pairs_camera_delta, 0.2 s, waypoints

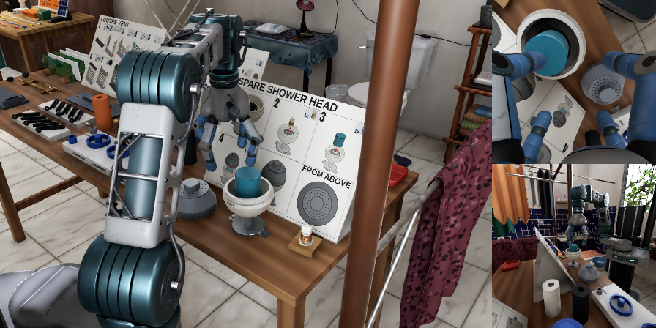R -41 -26 996, 2 86 51, -85 -26 47, 97, tips 0 -58 157, 58 0 158, 0 58 157, -58 0 157. Base. Camera 1446, -2 -86 -51

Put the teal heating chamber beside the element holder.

position x=+32 y=+14 z=-16 rotation rx=-0.1 ry=+5.3 rz=+2.9 grip=+1 thumb thumb_x=+0 thumb_y=+0 thumb_z=+0 index index_x=+0 index_y=+0 index_z=-1 middle middle_x=+0 middle_y=+0 middle_z=+0 ring ring_x=+0 ring_y=+0 ring_z=+0 | base forward=+0 left=+0 turn_left=+0.0
